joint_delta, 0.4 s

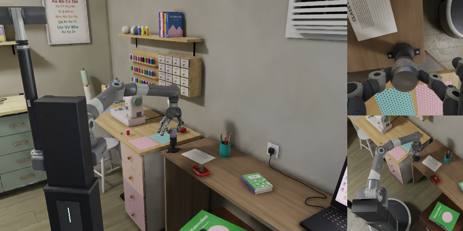R joints 6 76 -73 63 39 100 143, 625 -409 160, -2 3 -100, -51 86 3, 45, tips 0 -36 175, 30 95 176, 0 32 178, -30 96 176. Torso joints 776. Base. Camera -1233 -630 902, 94 11 -32, 11 -99 -1

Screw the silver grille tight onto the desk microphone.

R498503492502506507545485t500524492i500500500m500465486r500500500 B500500500
